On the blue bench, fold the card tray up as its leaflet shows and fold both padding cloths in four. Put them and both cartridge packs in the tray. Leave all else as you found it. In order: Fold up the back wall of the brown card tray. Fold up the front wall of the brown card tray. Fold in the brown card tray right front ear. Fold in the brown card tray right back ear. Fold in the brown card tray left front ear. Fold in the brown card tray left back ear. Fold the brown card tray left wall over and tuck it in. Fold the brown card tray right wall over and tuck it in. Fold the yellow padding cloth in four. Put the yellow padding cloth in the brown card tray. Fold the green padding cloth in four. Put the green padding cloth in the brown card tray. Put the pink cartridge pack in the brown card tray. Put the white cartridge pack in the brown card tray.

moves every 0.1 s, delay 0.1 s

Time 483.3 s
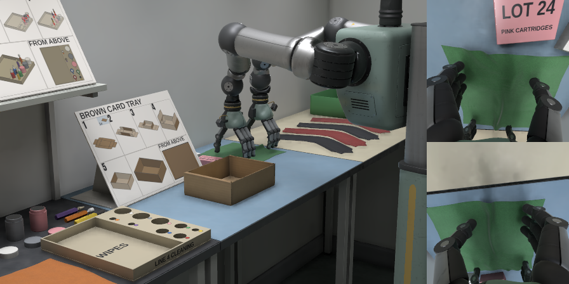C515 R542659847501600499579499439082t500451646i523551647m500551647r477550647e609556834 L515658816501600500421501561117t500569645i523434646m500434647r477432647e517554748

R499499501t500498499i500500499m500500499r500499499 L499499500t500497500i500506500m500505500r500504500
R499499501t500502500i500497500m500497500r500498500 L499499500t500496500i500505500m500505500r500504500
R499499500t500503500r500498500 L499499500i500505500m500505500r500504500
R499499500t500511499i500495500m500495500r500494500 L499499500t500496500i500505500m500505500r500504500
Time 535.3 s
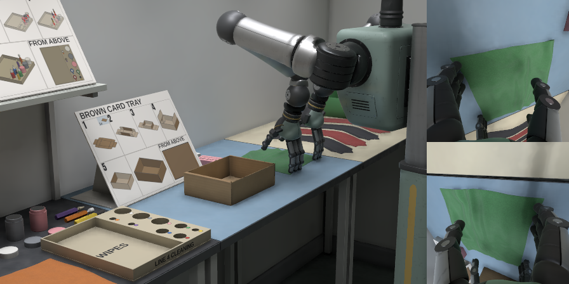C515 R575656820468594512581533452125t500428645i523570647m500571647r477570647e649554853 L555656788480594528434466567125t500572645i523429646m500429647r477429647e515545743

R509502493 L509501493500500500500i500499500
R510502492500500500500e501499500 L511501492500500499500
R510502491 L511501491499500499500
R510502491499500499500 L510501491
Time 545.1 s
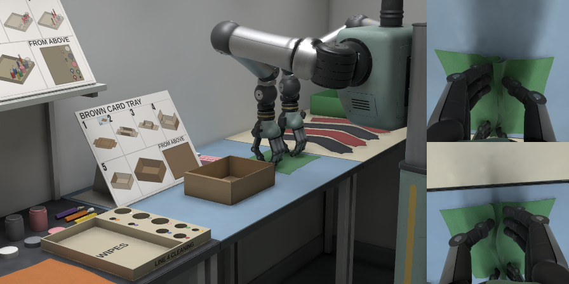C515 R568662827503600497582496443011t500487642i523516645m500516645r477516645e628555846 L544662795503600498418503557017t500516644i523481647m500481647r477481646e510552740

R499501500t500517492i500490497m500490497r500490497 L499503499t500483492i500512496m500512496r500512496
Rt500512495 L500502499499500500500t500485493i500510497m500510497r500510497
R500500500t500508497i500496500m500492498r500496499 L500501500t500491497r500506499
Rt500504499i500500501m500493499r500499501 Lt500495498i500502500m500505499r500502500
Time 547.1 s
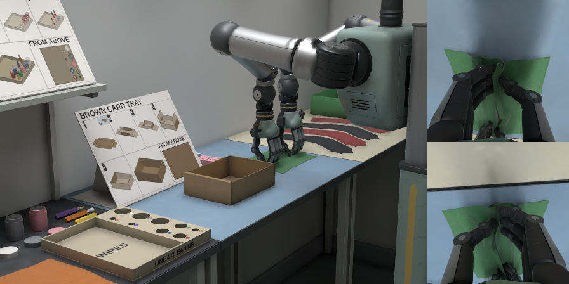C515 R567662828504600497582495443005t500489644i523512647m500512647r477511647e627555845 L543662795503600497418504557004t500510644i523489646m500488647r477489646e510552740

Rt500500501i500499499m500498499 Lt500501501i500501500
R500501500t500504499i500497499m500496499r500496499 Lt500497499i500503499m500503499r500502499
Rt500505498i500496498m500495498r500495498 L499502500t500495499i500504499m500504499r500503499
R500501499t500504499i500497499m500497499r500497499 Lt500497499i500502499m500503499r500502499
Rt500501500i500499500
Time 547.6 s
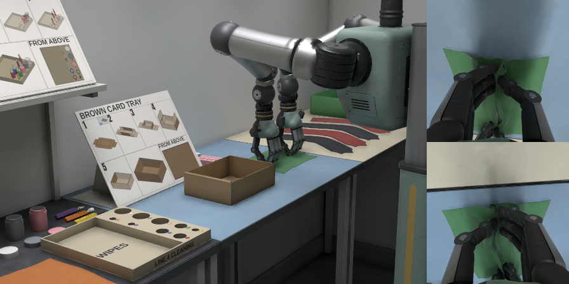C515 R567662828504600497582495443000t500492643i523509645m500509646r477508645e627555845 L543662795503600497418504557001t500508643i523492646m500489646r477491646e510552740

Rm500498500r500501501 L501501498t500500501
Rt500499501i500501501m500499500 Lt500501501m500502500r500499501
Li500499501m500501500
Rt500498501
Lt500501501
hold
Ri500501500r500501500 Lt500502501
Ri500499500m500499500r500499500 Lt500501501i500501500m500502500r500501500
Rt500502501i500496500m500496500r500496500 Lt500497501i500504500m500505500r500504500
L500501499
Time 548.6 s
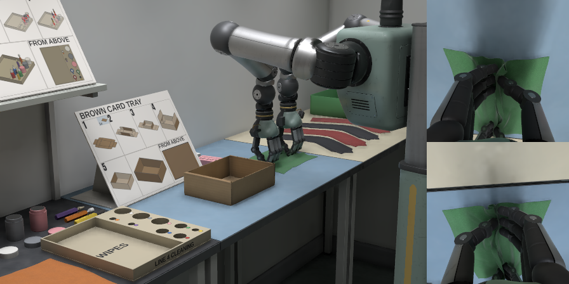C515 R567662828504600497582495443000t500492643i523509646m500510646r477508646e627555845 L543661795503600498418504557001t500508644i523491646m500489647r477491646e510552740

Ri500496500m500495500r500496500 Li500504500m500506499r500504500
Rt500503500i500496500m500494499r500496500 Lt500501500i500505500m500502499r500505500
Rt500499500i500496500m500498499r500496500 Li500505500
Ri500496500r500496500 Lr500505500
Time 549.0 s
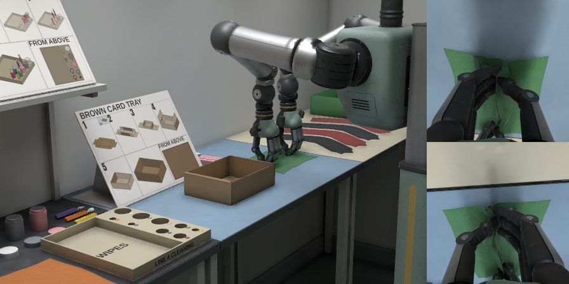C515 R567662828504600498582495443000t500492645i523505646m500509648r477504646e627555845 L543661795503600498418504557001t500508645i523496647m500489648r477495647e510552740

Rt500503499i500500499m500495498r500499499 Lt500496498i500500499m500505498r500500499
Rt500508497i500498498m500493497r500498498 Lt500491497i500502498m500507498r500502498
Rt500512495i500496498m500490497r500496497 Lt500487494i500504497m500509496r500504497
Rt500512494i500496498m500490496 Lt500487494m500510496
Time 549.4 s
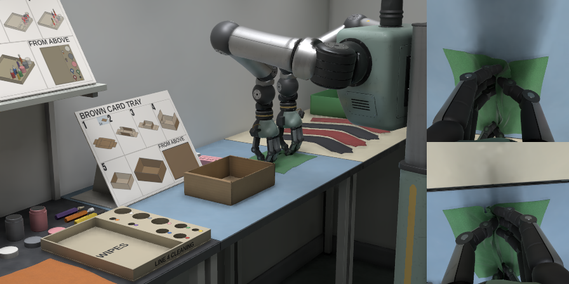C515 R567662828504600497582495443000t500492644i523502645m500509647r477501646e627555845 L543661795503600498418504557000t500507644i523499645m500489647r477498646e510552740

Rr500496498
hold
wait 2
R501497499 L501497498
R501494499500500501500 L501494498
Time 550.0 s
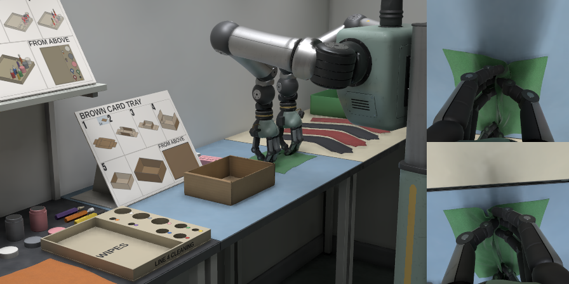C515 R567662828504600497582495443000t500493644i523499644m500510647r477500645e627555845 L543661795503600497418504557000t500507644i523502644m500489647r477499645e510552740

R501491499 L501491499501500501500
R501490499501500501500 L501490499
R501490498501500501500 L501490499501500501500
R501491499501500501500 L500491499m500511496
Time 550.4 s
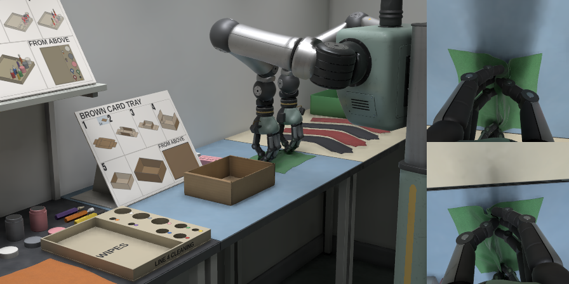C515 R567658828503600498582497443000t500493644i523499644m500510647r477499644e629553846 L543658795502600498418503557000t500506644i523502644m500488648r477500645e510550739

R501491500 L500491499501500501500
R500491499501500501500 L500491499
R500490499 L501491499
R501490499 L501491499500500501500
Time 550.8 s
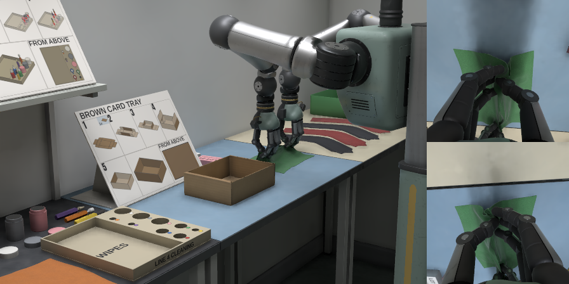C515 R567655828501600499582499443000t500493644i523499644m500510647r477499644e630551846 L543654795501600499418501557000t500506644i523502644m500488648r477500645e510548738

R501491499500500501500 L500491499e503493501
R501492499 L500491499501500501500e502492499
R501495499501500501500 L501494499
hold
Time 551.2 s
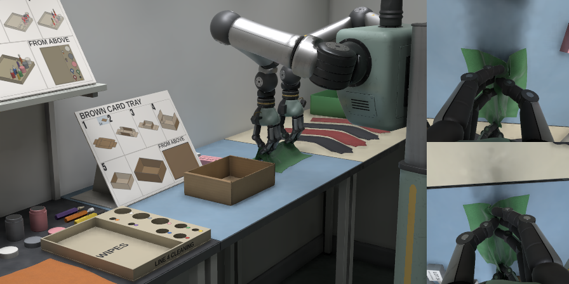C515 R567651828500600500582500443000t500493644i523499644m500510647r477499644e632549846 L543650795500600500418500557000t500506644i523502644m500488648r477500645e511544738

R500499499500500500500
hold
R501498499 L501499499
R501493499 L501493498
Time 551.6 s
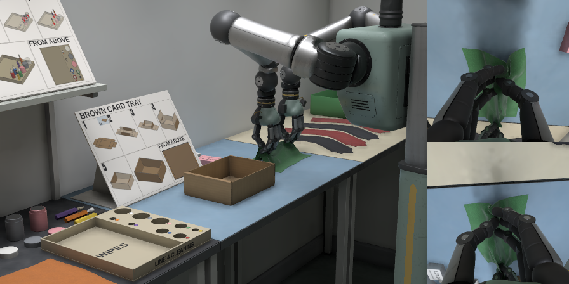C515 R567651828500600500582500443000t500493644i523499644m500510647r477499644e632548846 L543650795500600500418500557000t500506644i523502644m500488648r477500645e511544738

R502487499 L502487497
R502484498e501490498 L503484497
R502484498e500489497 L503485497
R502485498 L503485497
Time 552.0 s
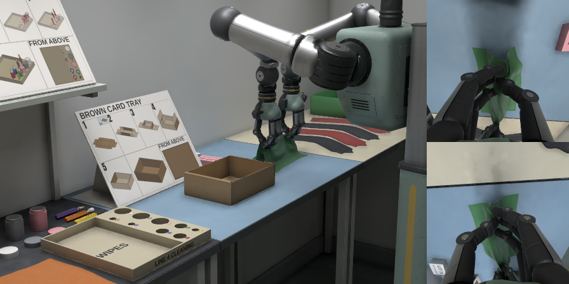C515 R567646828500600500582500443000t500493644i523499644m500510647r477499644e633545846 L544645794500600500418500557000t500506644i523502644m500488648r477500645e511541736

R502484499 L503485498
R502484499 L503484498
R502485498 L503485497
R503487497e501490497 L504487496
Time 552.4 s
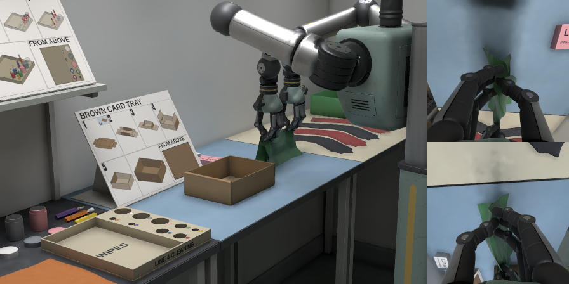C515 R568639828500600500582500443000t500493644i523499644m500510647r477499644e635541846 L545638794500600500418500557000t500506644i523502644m500488648r477500644e511538735

R505488496e503488497 L505489495
R507490495e503489497 L506490494
R508493494e504491498 L508493493
R510496493e506494500 L510496492
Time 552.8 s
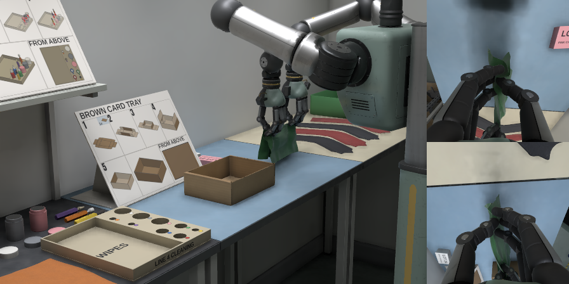C515 R570634826500600500582500443000t500493644i523499644m500510647r477499644e637536845 L547634792500600500418500557000t500506644i523502644m500488648r477500644e511535733

R512497492 L512498491
R513499491 L513499491
R513500491 L513499491
R513499491 L512499490
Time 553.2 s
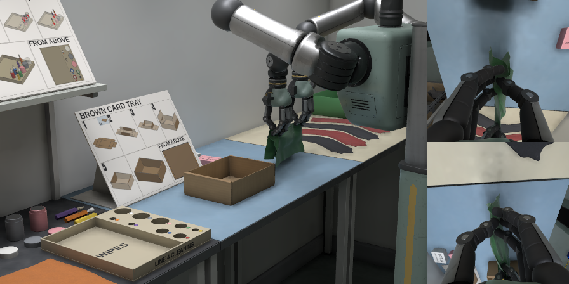C515 R575634823500600500582500443000t500493644i523499644m500510647r477499644e640534845 L552633788500600500418500557000t500506644i523502644m500488648r477500644e511534733

R513499491 L512500490
R512499490 L512500490
R511499491 L512499491
R508499494 L508499494
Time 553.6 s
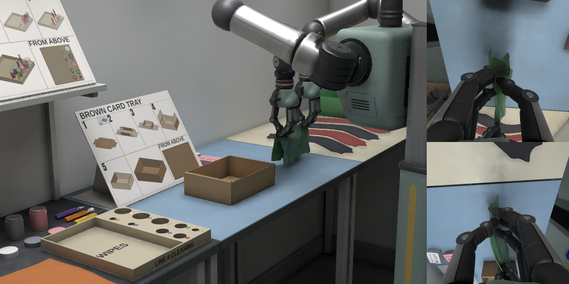C515 R580634819500600500582500443000t500493644i523499644m500510647r477499644e643535846 L558633785500600500418500557000t500506644i523502644m500488648r477500644e512534733

hold
hold
hold
R500500499
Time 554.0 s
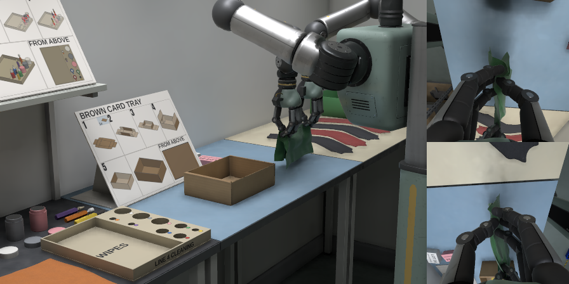C515 R582634818500600500582500443000t500493644i523499644m500510647r477499644e645535846 L559633784500600500418500557000t500506644i523502644m500488648r477500644e512534734

hold
R501500499
hold
R500500499
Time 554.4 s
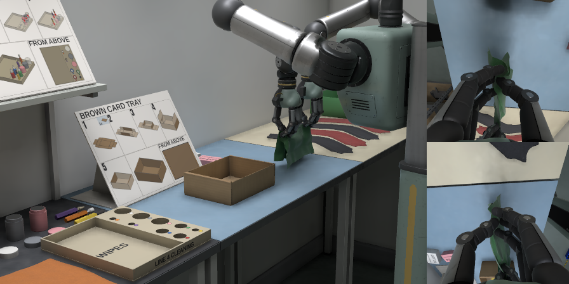C515 R582634818500600500582500443000t500493644i523499644m500510647r477499644e645535846 L559633784500600500418500557000t500506644i523502644m500488648r477500644e512534734

hold
hold
hold
hold
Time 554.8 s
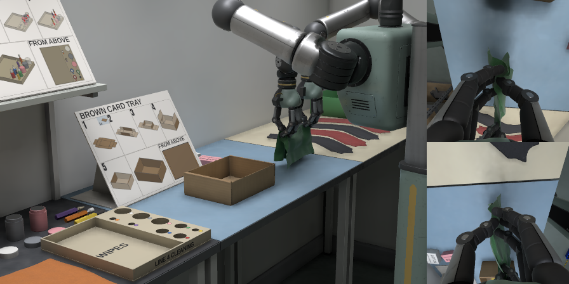C515 R582634818500600500582500443000t500493644i523499644m500510647r477499644e644535846 L559633784500600500418500557000t500506644i523502644m500488648r477500644e512534734

hold
hold
hold
hold
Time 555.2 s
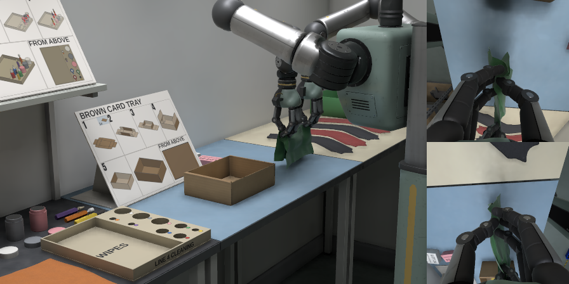C515 R582634818500600500582500443000t500493644i523499644m500510647r477499644e644535846 L559633784500600500418500557000t500506644i523502644m500488648r477500644e512534734

hold
hold
hold
hold
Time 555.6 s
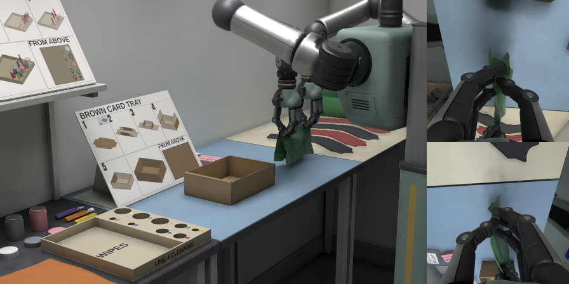C515 R582634818500600500582500443000t500493644i523499644m500510647r477499644e644535846 L559633784500600500418500557000t500506644i523502644m500488648r477500644e512534734

hold
hold
hold
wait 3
R492499506 L492499505
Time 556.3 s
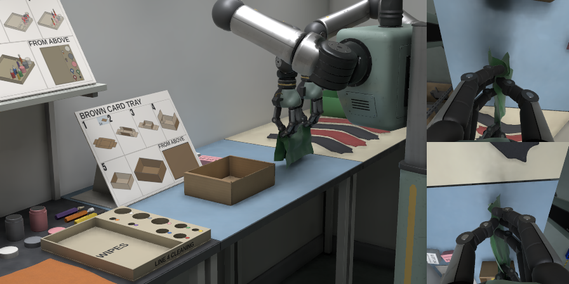C515 R582634818500600500582500443000t500493644i523499644m500510647r477499644e644535846 L559633784500600500418500557000t500506644i523502644m500488648r477500644e512534734

R484498512 L483499511e501498499
R481499514 L479499514
R481499514 L480498514
R481498514 L481498513
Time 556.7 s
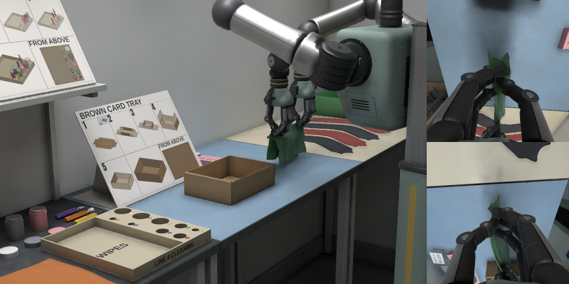C515 R575634823500600500582500443000t500493644i523499644m500510647r477499644e641535845 L552633789500600500418500557000t500506644i523502644m500488648r477500644e512533733

R482497514 L481499513
R481498514e485499494 L481499513
R481498514e484499493 L481499513
R481498514e484501494 L481498513
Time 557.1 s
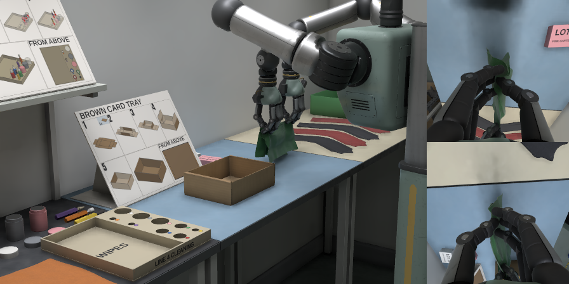C515 R566633830500600500582500443000t500493644i523499644m500510647r477499644e635535844 L543633795500600500418500557000t500506644i523502644m500488648r477500644e512534733

R481498515 L481498514
R482498514 L481499514
R482499514 L481499513
R482499514 L481498513
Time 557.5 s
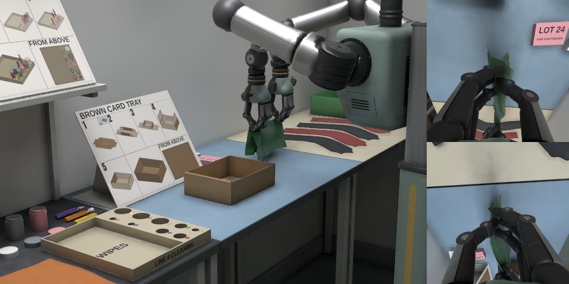C515 R557633836500600500582500443000t500493644i523499644m500510647r477499644e629536841 L534633802500600500418500557000t500506644i523502644m500488648r477500644e513534735

R482498514 L480498513
R481497514 L481499513
R481498514 L482499514
R481499514 L481498514
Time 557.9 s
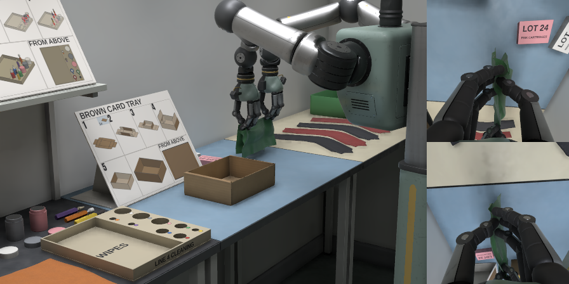C515 R549632843500600500582500443000t500493644i523499644m500510647r477499644e621537837 L525632808500600500418500557000t500506644i523502644m500488648r477500644e514536738

R482499514 L481498513
R486499512 L484499511
R490500508 L489501507
R497504503 L497504502
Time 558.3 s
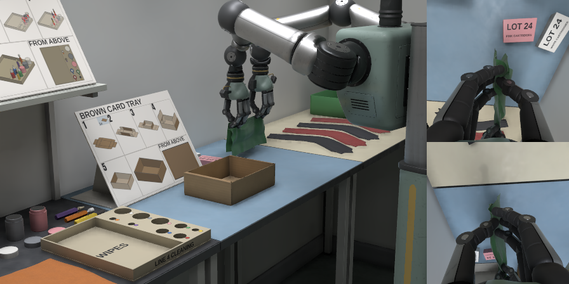C515 R541633849500600500582500443000t500493644i523499644m500510647r477499644e613540832 L517632814500600500418500557000t500506644i523502644m500488648r477500644e517537742

R502506498 L502506498
R505507496 L505507496500499500500
R507507496 L506507495
R508506495 L507506495501500501500e500501500
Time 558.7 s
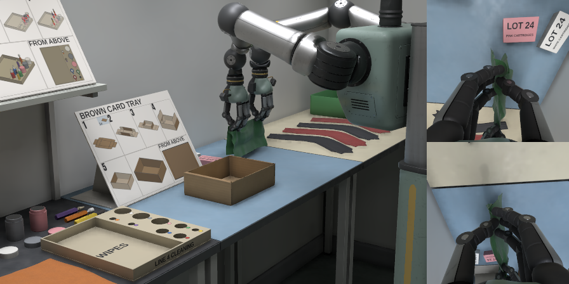C515 R541636848500600500582500443000t500493644i523499644m500510647r477499644e612541832 L518635814500600500418500557000t500506644i523502644m500488648r477500644e516539743

R509504494501500501500 L508504494
R510503494 L510503492501500501500
R510503493 L510502492
R507502495500500501500 L507502494
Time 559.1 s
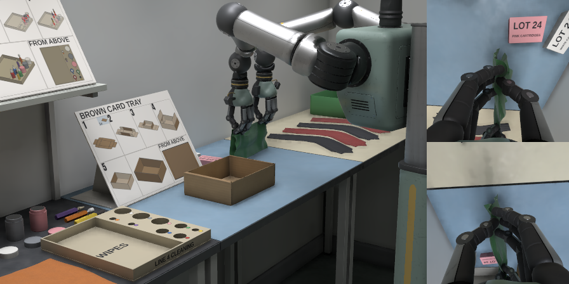C515 R545638846499600501582501443000t500493644i523499644m500510647r477499644e616542835 L522638811499600501418498557000t500506644i523502644m500488648r477500644e515539741

R503500498
hold
hold
hold
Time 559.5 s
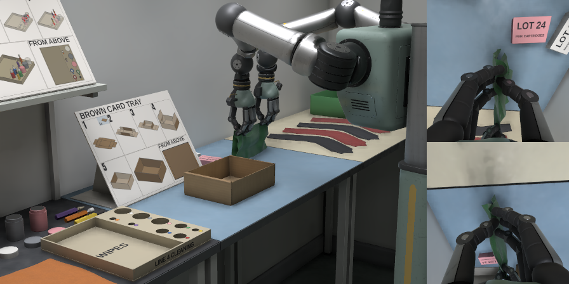C515 R546638846498600501582502443000t500493644i523499644m500510647r477499644e618542837 L523638811499600501418498557000t500506644i523502644m500488648r477500644e515539740

hold
R506501496501500500500 L505500496501500501500
R510503493501500501500 L509502493
R512503492 L511503491501500502500
R512503492501501501500e509498505 L512504491
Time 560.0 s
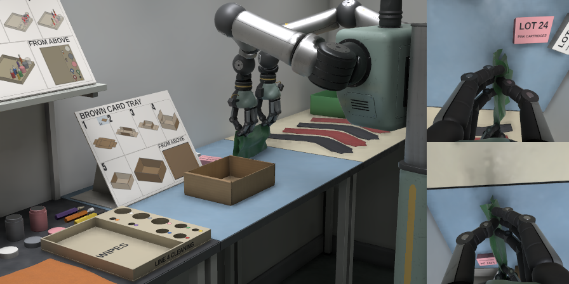C515 R548639844498600502582503443000t500493644i523499644m500510647r477499644e620542838 L524639809498600502418497557000t500506644i523502644m500488648r477500644e514539739

R512504492501500501500 L511504492501500501500
R511504492501500501500 L510504492501500501500
R511505492502500502500 L511505491501500502500
R512505492502500503500 L511505491502500503500
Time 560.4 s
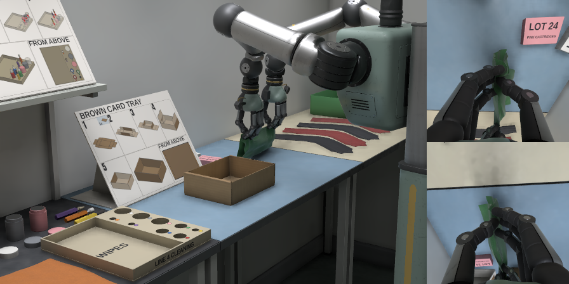C515 R553641841496600503582505443000t500493644i523499644m500510647r477499644e625541841 L529641806496600503418495557000t500506644i523502644m500488648r477500644e513539738

R512505493502500504500 L511505492503500504500
R511506493503500504500 L511505492503500504500
R511506492503500504500 L511506491503500504500
R511506492503500504500 L510506491503500504500
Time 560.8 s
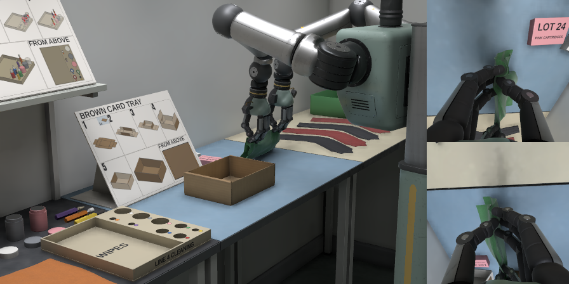C515 R557644838490599507582512444000t500493644i523499644m500510647r477499644e631542844 L534643803490599507418488557000t500506644i523502644m500488648r477500644e512539738

R511506492503500504500 L510506492502500504500
R510506493503500504500 L510506492502500504500
R510507493503500505500 L510507492503500505500
R510507493503500505500 L509508492504500506500
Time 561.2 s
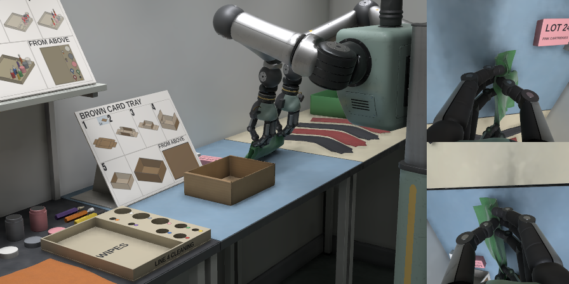C515 R561647835484598511581519444000t500493644i523499644m500510647r477499644e636543847 L538646800484598511419481556000t500506644i523502644m500488648r477500644e513540739

R510507493504500505500 L509508492504500506500
R510508493504500505500 L510507492504500505500
R510508493504500505500 L509507492504500505500
R510507493504500505500 L509507492503500505500e509502511
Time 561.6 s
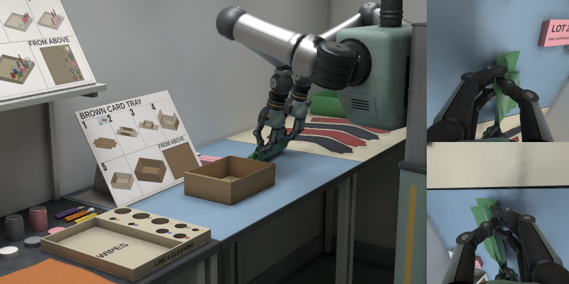C515 R565650832476596516579529446000t500493644i523499644m500510647r477499644e641545849 L542650797476596517421471554000t500506644i523502644m500488648r477500644e515542742

R509508493503500505500 L509508493503500505500e510502512
R509508494503500505500 L508508493504500505500
R509508494503500505500 L508508493504500505500
R509507493503500505500 L508508493503500505500
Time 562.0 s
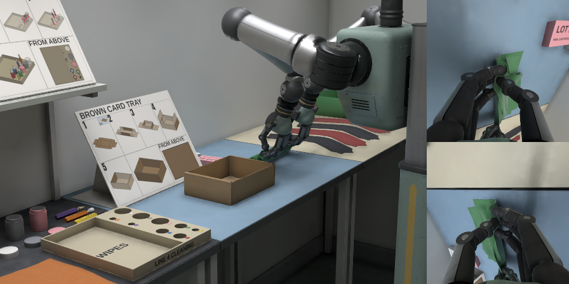C515 R569654830469593521576538448000t500493644i523499644m500510647r477499644e644548850 L546654795469593522424462553000t500506644i523502644m500488648r477500644e519543747

R508508493504500505500e500506501 L508507493503500505500
R508508494504501505500 L508507493503500505500
R508507493503500505500 L508508493503500505500e518504516
R508507494503500504500 L508507493503500504500e520501515
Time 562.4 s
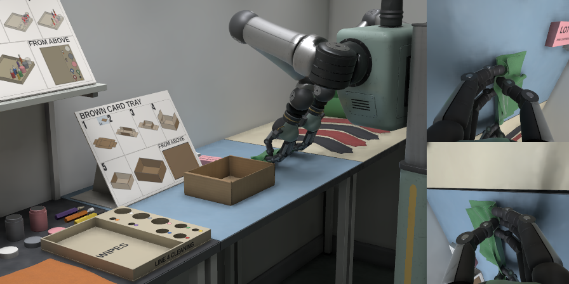C515 R573658827462589526573546449000t500493644i523499644m500510647r477499644e645551851 L549657792462589526427454551000t500506644i523502644m500488648r477500644e525546754

R505504497 L505503496502500503500
hold
R500499498
hold
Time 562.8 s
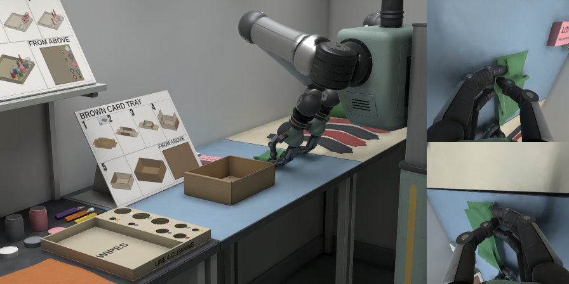C515 R575660826459587528571550451000t500493644i523499644m500510647r477499644e646554852 L551659791458586528429450549000t500506644i523502644m500488648r477500644e531546758

hold
R503499498 L503499496
R506499496 L506500495
R507499495 L507500494e507498504
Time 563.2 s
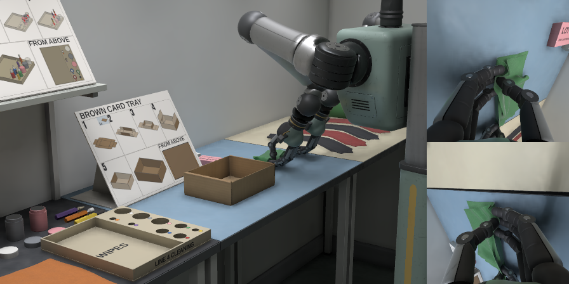C515 R575660825459587528571550451000t500493644i523499644m500510647r477499644e646554852 L552659791459586528429450549000t500506644i523502644m500488648r477500644e531546758

R507500494 L506500494e509494504
R506500494 L506499494e509493504
R506500495t500511495e505508502 L506499494t500489495e509494504
R505499496t500508496i500502501m500492497r500501500 L505500495t500493497i500497501m500509497r500499500e507496503
